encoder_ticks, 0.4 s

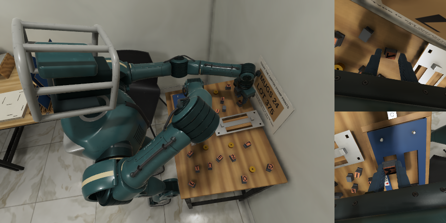R joints 126 -7 -127 98 -49 51 172, 370 60 120, 0 0 -100, -100 8 0, 23. L joints 76 6 -70 37 64 -85 36, 647 121 51, 10 2 -99, 13 -99 0, 37. Torso joints 378. Base. Camera 246 -364 856, 0 55 -84, 97 -22 -14
3486,1965,599,3160,1486,2634,4009,23,2917,2119,1251,2469,2771,1078,2458,37,378,0,0,2048

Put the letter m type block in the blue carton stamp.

3491,1951,588,3156,1501,2621,4007,14,2918,2120,1251,2471,2771,1077,2458,37,377,0,0,2048
